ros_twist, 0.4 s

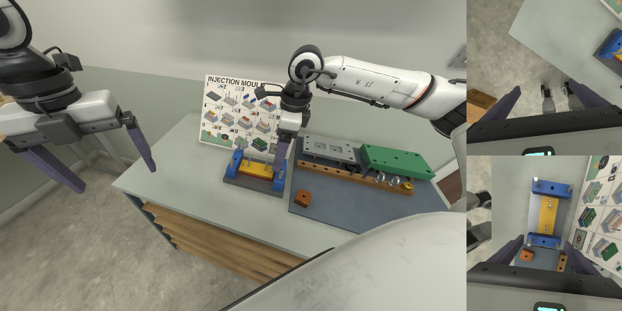R 417 -309 138, 1 0 -100, 75 -66 0, 107. L 436 115 223, 0 0 -100, 0 -100 0, 128. Base. Camera 145 -32 488, 65 -28 -70, -39 -92 0

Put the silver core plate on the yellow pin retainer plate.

right_twist: {linear: {x: -0.096, y: -0.189, z: -0.022}, angular: {x: 0.01, y: 0.01, z: -0.02}}
right_gripper: {position: 0.128}
left_twist: {linear: {x: 0.000, y: 0.000, z: 0.000}, angular: {x: 0.00, y: 0.00, z: 0.00}}
left_gripper: {position: 0.128}
cmd_vel: {linear: {x: 0.000, y: 0.000}, angular: {z: 0.000}}
